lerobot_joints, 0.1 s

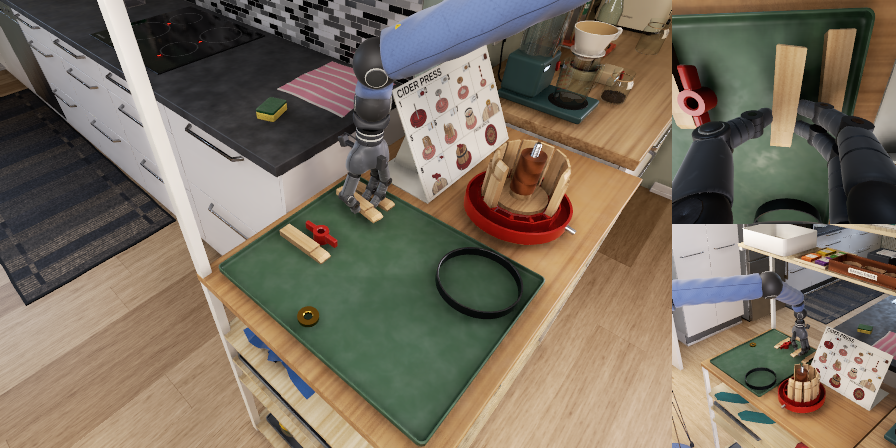R joints 93 20 -128 69 -54 15 -136, 932 -174 52, 1 4 -100, 18 -98 -3, 26, tips 0 -25 176, 15 25 178, -15 23 178. Torso joints 903. Base. Camera 295 296 736, 61 -38 -69, -53 -85 -1
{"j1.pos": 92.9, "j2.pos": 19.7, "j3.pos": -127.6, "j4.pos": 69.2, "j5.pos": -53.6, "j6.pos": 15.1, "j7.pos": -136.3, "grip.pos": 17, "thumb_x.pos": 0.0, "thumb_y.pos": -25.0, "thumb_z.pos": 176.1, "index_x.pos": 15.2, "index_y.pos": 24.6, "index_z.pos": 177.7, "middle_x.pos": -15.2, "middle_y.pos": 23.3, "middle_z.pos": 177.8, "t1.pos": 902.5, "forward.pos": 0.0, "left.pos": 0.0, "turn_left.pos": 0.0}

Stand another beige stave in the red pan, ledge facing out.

{"j1.pos": 93.0, "j2.pos": 28.5, "j3.pos": -123.3, "j4.pos": 79.2, "j5.pos": -50.1, "j6.pos": 10.5, "j7.pos": -127.6, "grip.pos": 8, "thumb_x.pos": 0.0, "thumb_y.pos": -9.0, "thumb_z.pos": 170.6, "index_x.pos": 15.2, "index_y.pos": 11.5, "index_z.pos": 173.7, "middle_x.pos": -15.2, "middle_y.pos": 10.3, "middle_z.pos": 173.8, "t1.pos": 903.4, "forward.pos": 0.0, "left.pos": 0.1, "turn_left.pos": 0.0}
